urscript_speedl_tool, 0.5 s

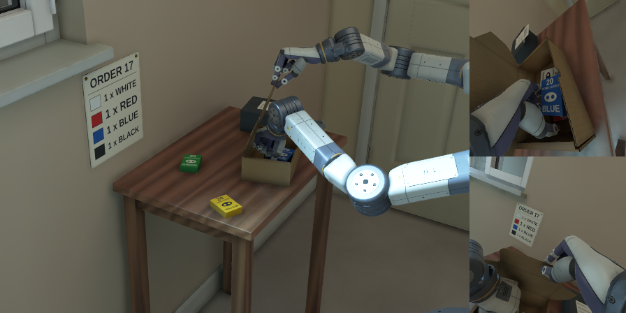R 127 677 1672, -54 82 -19, -83 -48 27, 0, tips 16 40 124, 16 52 126, 6 45 62, -10 43 55, -22 41 51. L 113 897 1602, -21 97 -10, 4 -9 -99, 39, tips 15 -10 125, 15 -83 125, 6 -44 74, -10 -40 66, -22 -39 60. Base. Camera 927, 1 48 88, 100 -2 0

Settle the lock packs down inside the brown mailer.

speedl(in_tool([0.000, 0.000, 0.000, 0.00, 0.00, 0.00]), a=5) # right
rq_move(254) # right
set_thumb([0.000, 0.000, 0.000]) # right
set_index([0.000, 0.000, 0.000]) # right
set_middle([0.000, 0.000, 0.000]) # right
set_ring([0.000, 0.000, 0.000]) # right
set_little([0.000, 0.000, 0.000]) # right
speedl(in_tool([-0.003, 0.000, 0.015, 0.00, 0.00, 0.00]), a=5) # left
rq_move(156) # left
set_thumb([0.000, -0.006, 0.000]) # left
set_index([0.000, 0.005, 0.000]) # left
set_middle([0.000, 0.000, 0.000]) # left
set_ring([0.000, 0.000, 0.000]) # left
set_little([0.000, 0.000, 0.000]) # left
set_base([0.000, 0.000, 0.000])
